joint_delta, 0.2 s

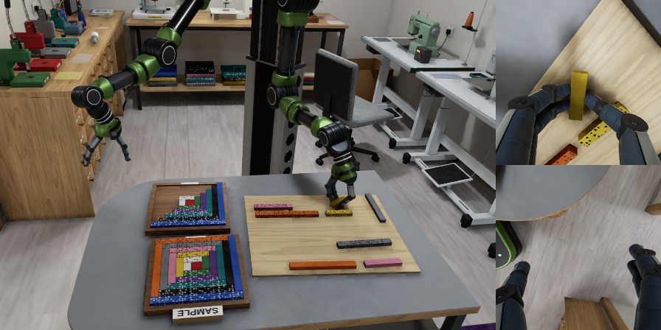R joints -9 46 39 14 -110 22, 685 -99 97, 20 2 -98, 96 -22 19, 126, tips 0 -75 146, 12 74 147, -12 74 147. L joints 66 -11 106 -12 -57 -161, 216 573 27, 0 0 -100, 14 99 0, 15, tips 0 15 145, 12 -17 146, -12 -17 147. Torso joints 732. Base. Camera 1271 1047 828, -65 -55 -52, -67 75 4

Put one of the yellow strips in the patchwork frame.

L500499510501491498485t500493497i500506498m500508498 B500500500
